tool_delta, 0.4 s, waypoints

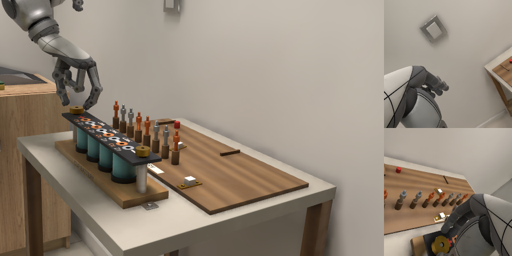R -241 231 946, 0 100 0, 98 0 -20, 34, tips 15 26 133, 26 73 134, 6 78 136, -11 45 64. L -365 38 1231, 0 100 0, -81 0 -59, 104, tips 9 10 133, 25 -112 135, 6 -113 135, -11 -113 131. Base. Camera 343, 2 28 96, 100 -7 0

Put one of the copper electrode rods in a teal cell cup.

R500500479500500499503t500498501i500503501m500499500r500499507 L500500500500500500500 B500501500
